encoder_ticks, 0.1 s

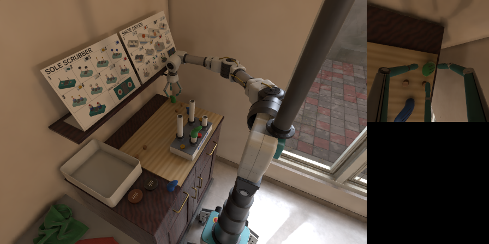R joints 78 51 -79 50 -107 76 -69, 689 -517 115, 17 -17 -97, -37 -92 10, 62, tips 0 -37 200, 32 19 200, -32 18 199. Torso joints 500. Base. Camera 44 551 1019, 33 -64 -69, -89 -46 0
2935,2632,1151,2617,829,2914,1261,62,0,-37,200,32,19,200,-32,18,199,500,0,0,2048

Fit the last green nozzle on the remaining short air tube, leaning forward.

2915,2617,1152,2587,830,2889,1273,62,0,-37,200,32,19,200,-32,19,200,500,0,0,2048
